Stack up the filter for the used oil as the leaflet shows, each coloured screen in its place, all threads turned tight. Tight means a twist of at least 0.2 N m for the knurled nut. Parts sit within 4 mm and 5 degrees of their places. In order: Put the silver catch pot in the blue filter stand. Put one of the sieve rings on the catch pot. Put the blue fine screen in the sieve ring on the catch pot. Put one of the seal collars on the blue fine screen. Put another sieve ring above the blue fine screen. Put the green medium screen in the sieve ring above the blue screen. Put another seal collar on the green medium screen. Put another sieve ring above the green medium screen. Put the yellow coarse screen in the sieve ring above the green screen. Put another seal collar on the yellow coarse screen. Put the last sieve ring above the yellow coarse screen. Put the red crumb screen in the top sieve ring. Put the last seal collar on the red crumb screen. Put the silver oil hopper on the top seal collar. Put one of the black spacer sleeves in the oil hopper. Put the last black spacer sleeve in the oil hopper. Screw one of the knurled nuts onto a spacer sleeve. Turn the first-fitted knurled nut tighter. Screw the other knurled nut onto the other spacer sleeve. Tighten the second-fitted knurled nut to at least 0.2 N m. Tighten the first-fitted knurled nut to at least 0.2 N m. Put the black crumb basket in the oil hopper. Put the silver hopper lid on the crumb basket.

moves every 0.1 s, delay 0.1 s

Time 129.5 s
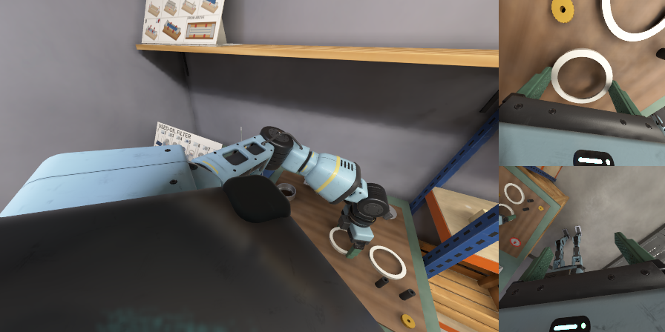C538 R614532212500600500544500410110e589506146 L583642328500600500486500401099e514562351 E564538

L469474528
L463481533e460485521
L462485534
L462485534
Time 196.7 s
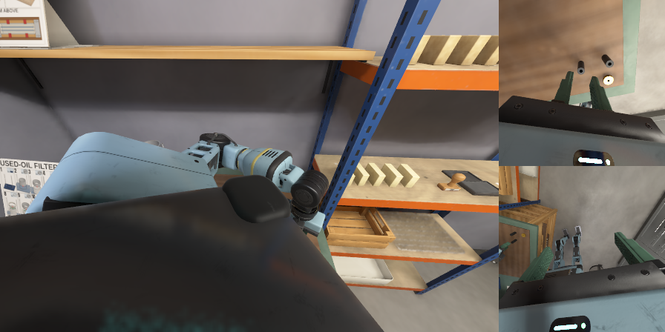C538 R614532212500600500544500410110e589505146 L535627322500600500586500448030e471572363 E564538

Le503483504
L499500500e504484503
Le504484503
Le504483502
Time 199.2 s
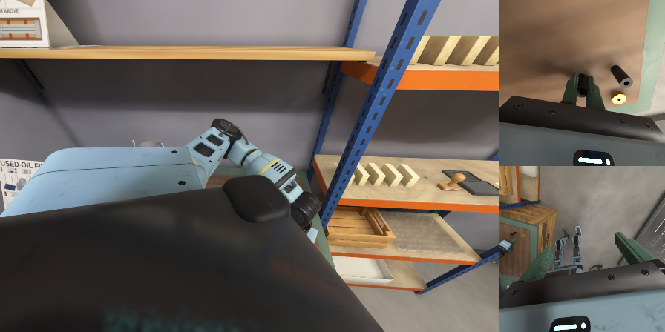C538 R614532212500600500544500410110e589505146 L535646322500600500586500448015e478563365 E564538

L499489500500500500494
L498477502500499500500
L489467509500495500500
L479462516500491500500
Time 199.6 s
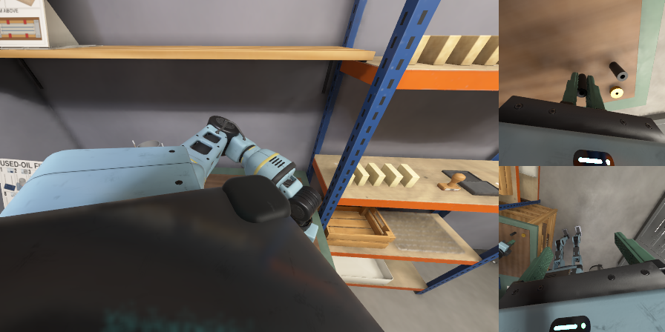C538 R614532212500600500544500410110e589506146 L534639322500600500586500450015e476561365 E564538

L470465522500486501500
L465470526500483501500
L463472528500482500500
L463473529500482500500
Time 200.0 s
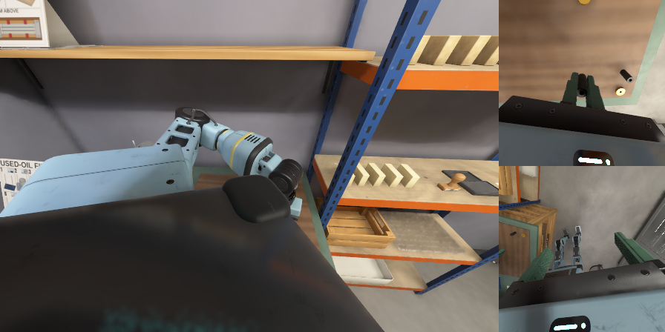C538 R614532212500600500544500410110e589506146 L520624333500600500595500470015e456554366 E564538

L464473528500483501500
L463473528500483501500
L463473529500482501500e450500477
L463473529500482501500e454503474
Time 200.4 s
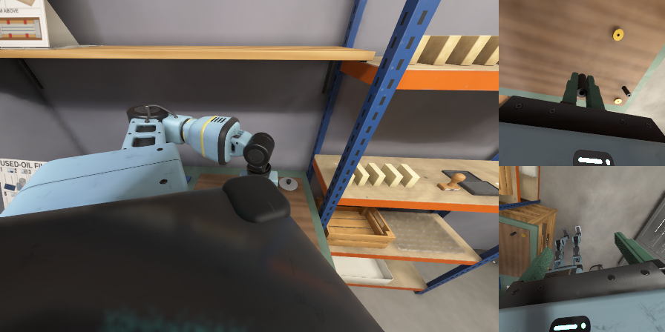C538 R614532212500600500544500410110e589506146 L503612345500600500600500497015e430550358 E564538

L463474529501482501500
L462475529501482501500
L462474528500482500500
L459477527500482501500e473505475
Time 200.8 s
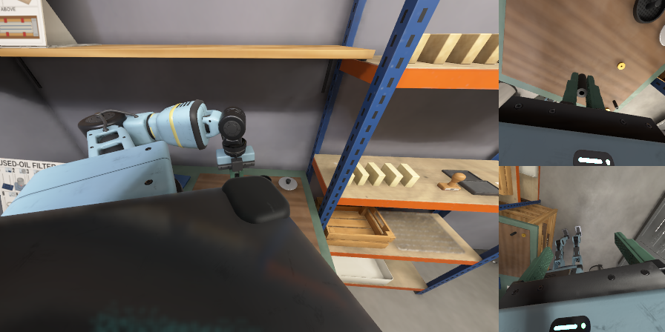C538 R613531212500600501544500410110e588505145 L486599357501600500597499525015e411550346 E564538

L458479527501482501500e477506476
L457482526500483500500e480497476
L455484524500483501500e480483474
L453484524501482501500e481479474
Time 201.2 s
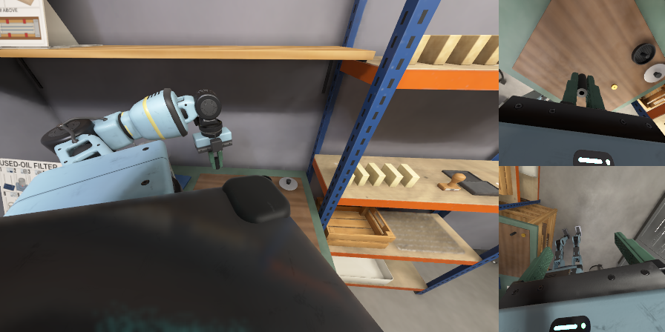C538 R614532212500600500544500410110e589505145 L466591368501600500587500550015e401551335 E564538

L453487523501482500500e485485476
L451489522500482500500e487482476
L451492520500483501500e490484479
L450492519500482501500e491492483
